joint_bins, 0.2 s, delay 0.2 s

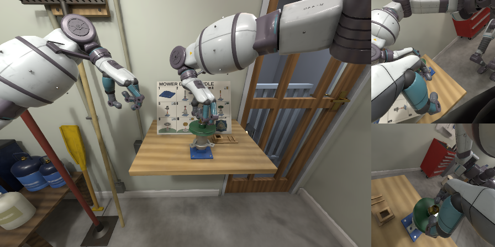R joints 159 18 -122 80 -39 113 25, 707 -91 155, -2 0 -100, -90 -43 2, 23, tips 24 28 133, 25 88 135, 9 54 93. L joints 119 44 -50 92 118 -103 -48, 697 186 219, 1 0 -100, 28 96 0, 24, tips 24 -28 133, 25 -89 135, 9 -54 93. Torso joints 284. Camera 268 -5 381, 88 -4 -47, -5 -100 0

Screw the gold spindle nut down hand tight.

132 134 137 156 79 123 61 49 128 128 128 128 128 128 128 128 128 128 128 128 128 128 128 128 51 128 128 128 128 128 128 128 128 128 127
